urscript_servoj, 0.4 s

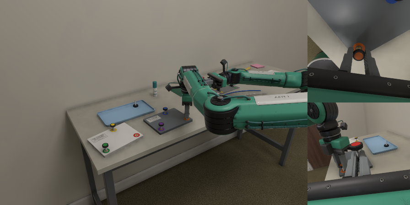R joints 65 -3 -65 47 -37 36 -89, 750 244 147, 17 99 -1, 99 -17 0, 5. L joints 75 49 -76 77 80 -91 -104, 682 389 41, -1 0 -100, 75 -66 0, 24. Torso joints 561. Camera -41 1001 590, 77 -45 -46, -52 -85 -3
servoj([1.1354, -0.0566, -1.1306, 0.8188, -0.6506, 0.6306, -1.5517]) # right
rq_move(244) # right
servoj([1.3093, 0.8526, -1.3234, 1.3462, 1.3969, -1.5796, -1.8211]) # left
rq_move(200) # left
set_torso([0.561])

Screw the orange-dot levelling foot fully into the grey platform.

servoj([1.1353, -0.0574, -1.1302, 0.8172, -0.6504, 0.6314, -1.5522]) # right
rq_move(245) # right
servoj([1.3200, 0.8559, -1.3434, 1.3475, 1.4057, -1.5646, -2.7194]) # left
rq_move(211) # left
